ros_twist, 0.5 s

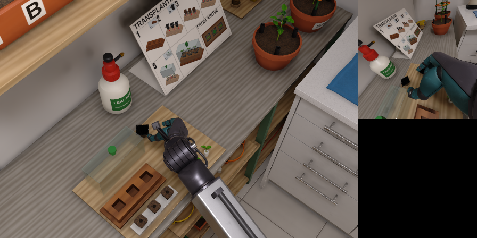R 806 -308 181, 74 5 -67, -10 -98 -17, 30, tips 15 14 122, 15 81 123, 6 36 87, -9 31 78, -18 32 71. Base. Camera 392 208 1240, 30 -46 -84, -83 -55 0

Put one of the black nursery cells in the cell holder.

twist: {linear: {x: -0.040, y: -0.088, z: -0.087}, angular: {x: -0.15, y: 0.27, z: -0.56}}
gripper: {position: 0.030}
thumb: {thumb_x: 0.000, thumb_y: 0.000, thumb_z: 0.000}
index: {index_x: 0.000, index_y: 0.000, index_z: 0.000}
middle: {middle_x: 0.000, middle_y: 0.000, middle_z: 0.000}
ring: {ring_x: 0.000, ring_y: 0.000, ring_z: 0.000}
little: {little_x: 0.000, little_y: 0.000, little_z: 0.000}
cmd_vel: {linear: {x: 0.000, y: 0.000}, angular: {z: 0.000}}
